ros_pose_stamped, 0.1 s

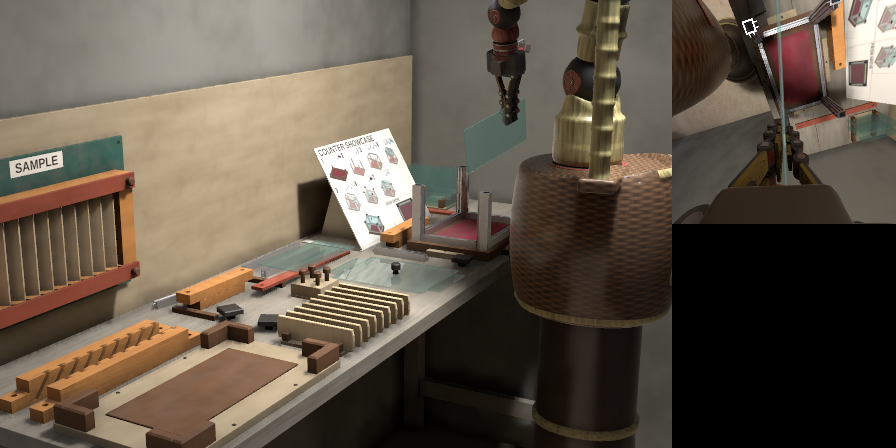R 289 -257 1200, -1 -24 -97, 94 -34 7, 3. Base. Camera -363 2242 1556, 41 -88 -25, -91 -42 -1
pose: {position: {x: 0.2888, y: -0.2570, z: 1.1998}, orientation: {x: 0.815, y: 0.567, z: -0.074, w: 0.094}}
gripper: {position: 0.0031}
base: {forward: 0.0000, left: 0.0000, turn_left: 0.000}

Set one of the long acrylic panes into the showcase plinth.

pose: {position: {x: 0.2780, y: -0.2717, z: 1.1764}, orientation: {x: 0.782, y: 0.620, z: -0.042, w: 0.049}}
gripper: {position: 0.0000}
base: {forward: 0.0000, left: -0.0001, turn_left: 0.000}
